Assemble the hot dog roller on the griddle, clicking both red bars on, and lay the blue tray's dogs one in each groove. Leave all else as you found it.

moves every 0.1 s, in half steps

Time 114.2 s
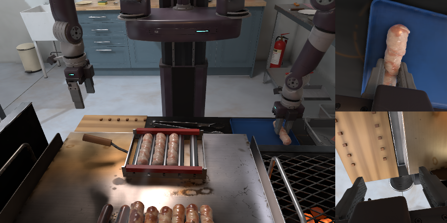C533 R424601431500600500491500400094e432475443 L608649436500600500400500506025e612522432

L500428500
L500408502500500500497
L500396502500500500496
L498390502
L494388500
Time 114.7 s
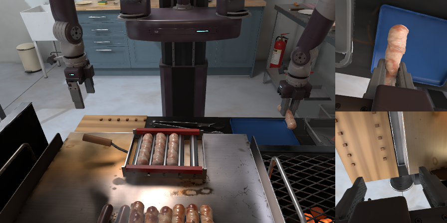C533 R424601431500600500491500400094e432475443 L609625435501600500400501506021e609498434

L490390496502502502500
L476394490
L464402483
L456426481500500500500
L454448479
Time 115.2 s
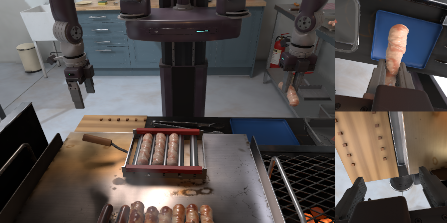C533 R424601431500600500491500400094e432475443 L601599432500600500400500507021e596473439

L456460479
L456468477
L452478477
L450482477500502500500
L448484475
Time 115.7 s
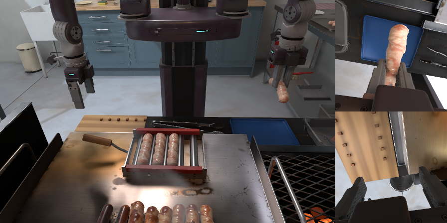C533 R424601431500600500491500400094e432475443 L589592426500600500400500507021e584466437

L436488469
L419494461
L405498455
L399498452
L399498452500502500500
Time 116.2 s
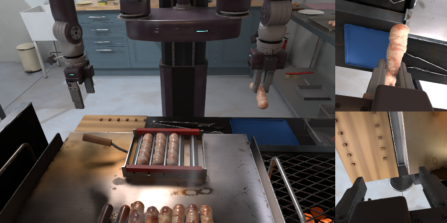C533 R424601431500600500491500400094e432475443 L567591415501600500400501508021e565466432

L399500452
L399506454
L401510454
L401516452
L401522452
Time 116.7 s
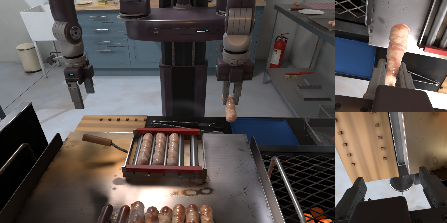C533 R424601431500600500491500400094e432475443 L540593403501600501400501508021e546471428

L403528454
L405534455
L411538457
L415538459498502502500
L432532469
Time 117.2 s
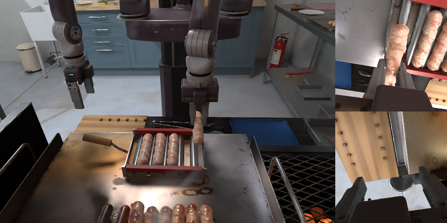C533 R424601431500600500491500400094e432475443 L515602391501600501400501509021e530485424

L452522479
L474510488498500504500
L492502496
hold
hold
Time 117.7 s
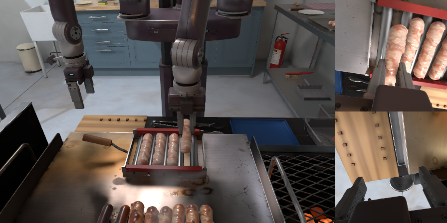C533 R424601431500600500491500400094e432475443 L508605388500600500400500509021e527491423

hold
hold
hold
L504498502
hold
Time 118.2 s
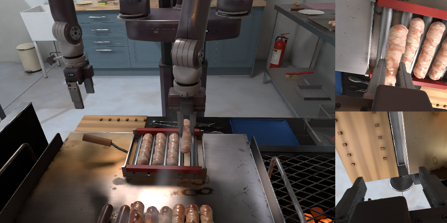C533 R424601431500600500491500400094e432475443 L509605388500600500400500509021e527491423

hold
L502500500
L502510492
L502522484
L502538486
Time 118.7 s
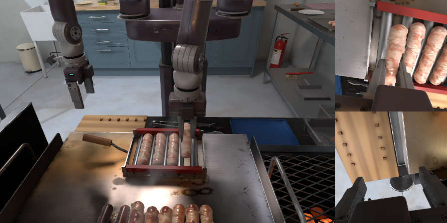C533 R424601431500600500491500400094e432475443 L509609385500600500400500509021e527494422

L502548492
L502546498
L502536500
L502528502
L504522504500500500509
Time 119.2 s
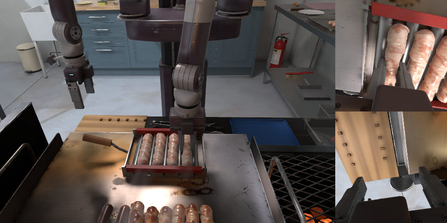C533 R424601431500600500491500400094e432475443 L509620384500600500400500509021e526504419

L502510502
hold
hold
hold
hold
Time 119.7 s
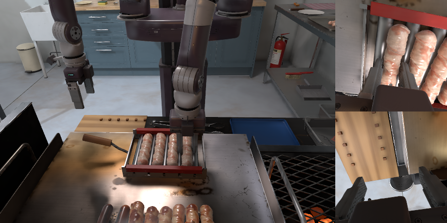C533 R424601431500600500491500400094e432475443 L509621384500600500400500509030e526505419

L502480502
L502460502500500500509
L504436504
L510422510500500500513
L526420526
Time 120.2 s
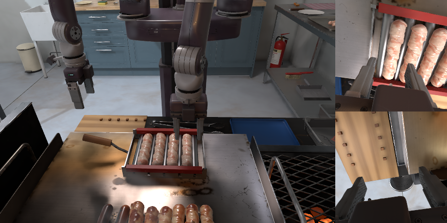C533 R424601431500600500491500400094e432475443 L510607386500600499400500509052e527494421

L541428547500500500511
L557450563
L567472573502500500509
L569486575
L569490575502500500510
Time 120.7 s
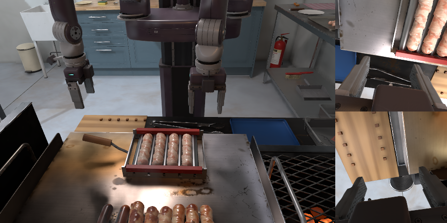C533 R424601431500600500491500400094e432475443 L525597403499600499400499509082e535477428

L571490577
L569490577502500498511
L565490573
L559492565
L543494549500500500500
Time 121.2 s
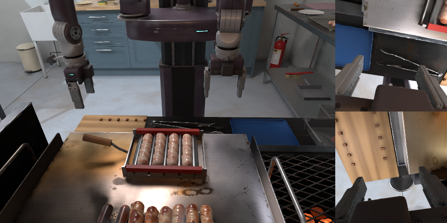C533 R424601431500600500491500400094e432475443 L542595421500600500400500509093e544469432

L527496532
L514496516
L506498506
hold
hold
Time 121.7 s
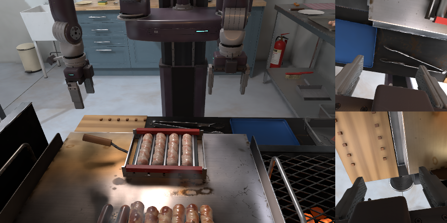C533 R424601431500600500491500400094e432475443 L544595423500600500400500509093e547468433

hold
hold
hold
hold
hold
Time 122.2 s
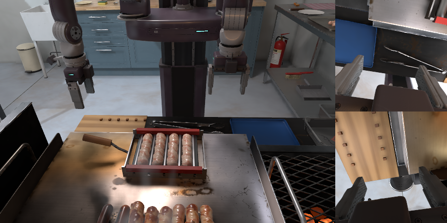C533 R424601431500600500491500400094e432475443 L544595423500600500400500509093e547468433

done
